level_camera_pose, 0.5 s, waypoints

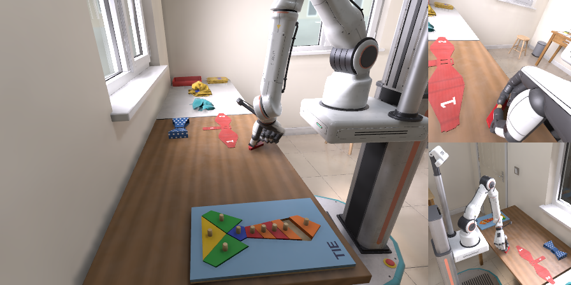R 170 462 930, -28 93 25, 65 0 76, 1, tips 24 48 155, 26 79 157, 9 61 105, -14 57 94, -30 55 84. Base. Camera 476, -2 43 90, 100 4 0
R543616482472593525565500576001t500500500i500500500m500500500r500500500l500500500 B500500500

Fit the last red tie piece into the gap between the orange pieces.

R543609482471593525565500576000t501507497i501494497m500500492r500500493l501502493
